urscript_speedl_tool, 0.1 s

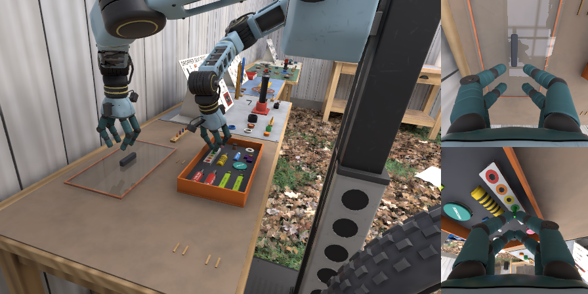R 21 366 811, 25 94 24, -69 0 72, 1, tips 19 -8 131, 19 9 132, -19 7 131, -19 -7 131. L -259 334 704, 0 100 0, 96 0 -29, 26, tips 18 21 131, 19 -21 131, -19 -21 131, -19 21 131. Base. Camera 422, 3 42 91, 100 -8 0

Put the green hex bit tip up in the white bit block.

speedl(in_tool([0.006, 0.000, 0.012, 0.00, 0.00, 0.00]), a=5) # right
rq_move(255) # right
set_thumb([0.000, 0.000, 0.000]) # right
set_index([0.000, 0.020, 0.010]) # right
set_middle([0.000, 0.000, 0.000]) # right
set_ring([0.000, 0.000, 0.000]) # right
speedl(in_tool([0.081, -0.006, 0.077, 0.00, 0.00, 0.00]), a=5) # left
rq_move(196) # left
set_thumb([0.000, 0.000, 0.000]) # left
set_index([0.000, 0.000, 0.000]) # left
set_middle([0.000, 0.000, 0.000]) # left
set_ring([0.000, 0.000, 0.000]) # left
set_base([0.000, 0.000, 0.00])
